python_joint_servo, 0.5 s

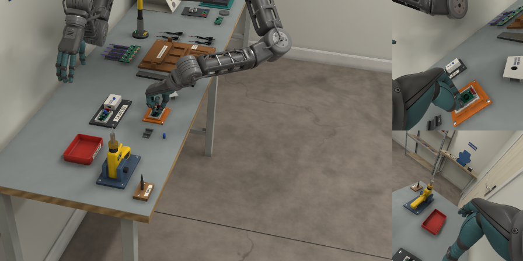R joints 35 5 -11 103 4 -100 12, 609 -184 1038, 0 0 -100, 100 0 0, 96, tips 15 -12 123, 21 106 124, 4 106 125, -13 107 122. L joints 37 34 -59 97 77 -62 -49, 451 36 832, 1 -5 -100, 3 100 -5, 0, tips 15 -36 125, 16 -57 127, 6 -45 65, -10 -42 57. Torso joints 378. Base. Camera 1992 474 1869, -80 -15 -57, -22 98 4
right.servo_j([0.603, 0.086, -0.194, 1.805, 0.078, -1.745, 0.212])
right.gripper.move(0.096)
right.move_thumb(0.015, -0.012, 0.123)
right.move_index(0.021, 0.106, 0.124)
right.move_middle(0.004, 0.106, 0.125)
right.move_ring(-0.013, 0.107, 0.122)
left.servo_j([0.653, 0.587, -1.022, 1.688, 1.341, -1.078, -0.850])
left.gripper.move(0.000)
left.move_thumb(0.015, -0.036, 0.125)
left.move_index(0.016, -0.057, 0.127)
left.move_middle(0.006, -0.045, 0.065)
left.move_ring(-0.010, -0.042, 0.057)
torso.move(0.378)
base.move(0.000, 0.000, 0.000)

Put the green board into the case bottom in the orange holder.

left.servo_j([0.652, 0.586, -1.023, 1.685, 1.340, -1.076, -0.852])
left.move_thumb(0.016, -0.041, 0.123)
left.move_index(0.017, -0.050, 0.125)
left.move_middle(0.006, -0.045, 0.064)
